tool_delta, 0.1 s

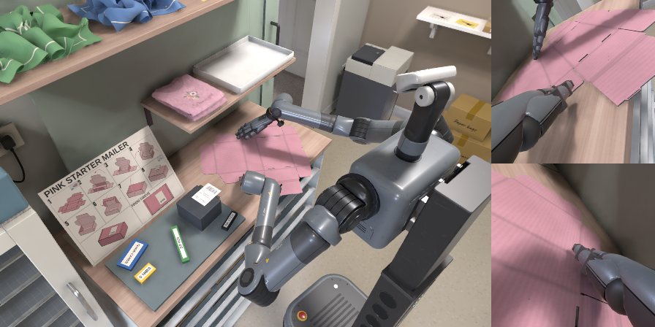R 69 1076 1237, 7 100 -1, -99 7 13, 28, tips 58 103 74, 33 143 97, 6 153 101, -22 144 97. L 32 1073 880, 1 100 -6, 10 -6 -99, 28, tips 58 -103 74, 33 -143 97, 6 -153 102, -22 -144 97. Base. Camera 1933, 0 71 71, 100 0 0

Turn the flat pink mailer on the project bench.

R513492508500500500499t501500500i500500499m500499501r501499500 L506484507500500500499t500500500i500500500m500500500r500500500 B500500500
